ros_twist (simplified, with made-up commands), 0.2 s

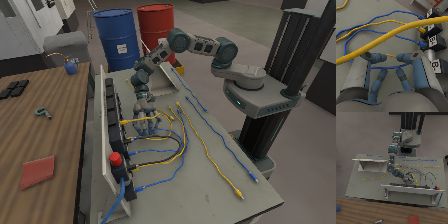R 665 109 63, 8 74 -67, 94 -28 -19, 42, tips 0 -30 158, 30 0 158, 0 30 157, -31 0 158. Base. Camera 693 653 632, -18 -74 -65, -96 28 -6

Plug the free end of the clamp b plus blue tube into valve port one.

twist: {linear: {x: 0.000, y: 0.000, z: 0.000}, angular: {x: 0.00, y: 0.00, z: 0.00}}
gripper: {position: 0.031}
thumb: {thumb_x: 0.000, thumb_y: 0.015, thumb_z: 0.000}
index: {index_x: -0.018, index_y: 0.000, index_z: 0.000}
middle: {middle_x: 0.000, middle_y: -0.013, middle_z: 0.000}
ring: {ring_x: 0.013, ring_y: 0.000, ring_z: 0.000}
cmd_vel: {linear: {x: 0.000, y: 0.000}, angular: {z: 0.00}}
